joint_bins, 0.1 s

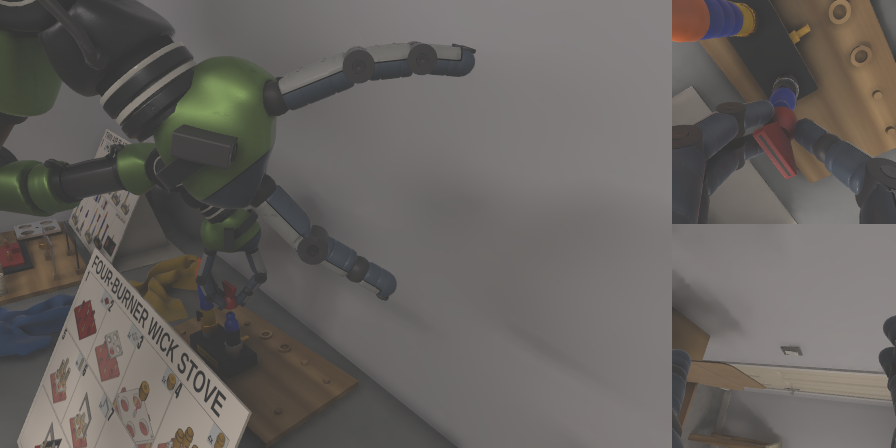R joints 5 13 127 0 -104 0, 652 -272 471, 97 -8 -24, 24 -2 97, 126, tips 0 -75 146, 12 74 147, -12 74 147. L joints -12 -7 110 -8 -68 -166, 466 154 146, -7 -1 -100, 100 3 -7, 13, tips 0 15 145, 12 -15 147, -12 -15 146. Torso joints 826. Base. Camera 589 -571 562, 6 93 -37, 100 -6 0

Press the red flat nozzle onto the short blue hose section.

128 128 128 128 128 128 255 128 128 128 128 128 128 128 128 128 128 129 125 127 128 129 0 128 126 127 128 130 128 128 130 127 128 128 128 128
